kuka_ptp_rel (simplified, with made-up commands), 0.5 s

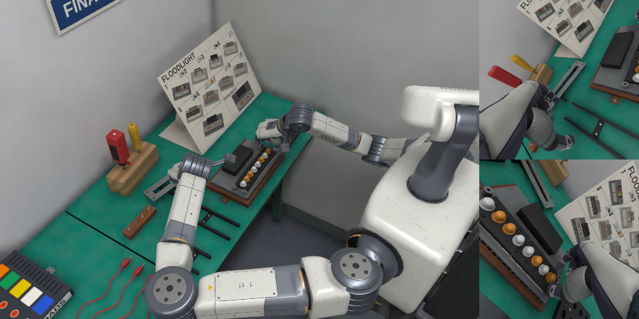R joints 37 28 -33 111 23 -92 14, 576 -178 71, 8 -24 -97, 94 34 0, 17, tips 15 25 124, 15 71 125, 6 44 74, -10 40 66, -21 40 59. L joints 85 49 -85 105 66 -62 38, 595 161 139, 0 0 -100, -92 39 0, 44, tips 15 -6 124, 15 -87 125, 6 -43 75, -10 -40 66, -21 -39 59. Torso joints 619. Base. Camera -15 653 1068, 45 -52 -72, -75 -66 0

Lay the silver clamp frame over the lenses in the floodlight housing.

R: PTP_REL {A1 -3.79, A2 7.14, A3 7.43, A4 -0.67, A5 13.01, A6 17.44, A7 -15.72}
R: GRIP(14.4)
R: SET_thumb({thumb_x 0.0, thumb_y 1.1, thumb_z 0.0})
R: SET_index({index_x 0.1, index_y -2.4, index_z -0.1})
L: PTP_REL {A1 -1.99, A2 -16.05, A3 -1.94, A4 -22.19, A5 -7.05, A6 2.07, A7 7.18}
L: GRIP(44.0)
